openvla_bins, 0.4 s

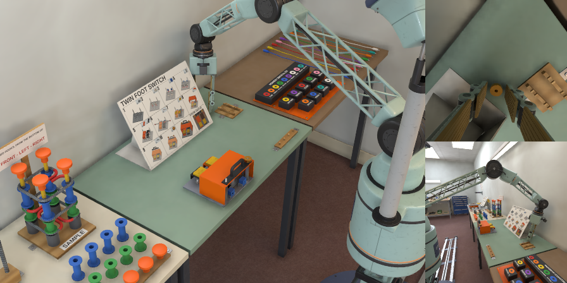R -42 -157 2604, 0 91 41, 100 -1 3, 43. Base. Camera 1443, 1 -81 -59

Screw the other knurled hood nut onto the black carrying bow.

128 129 129 130 128 128 5 128 128 128
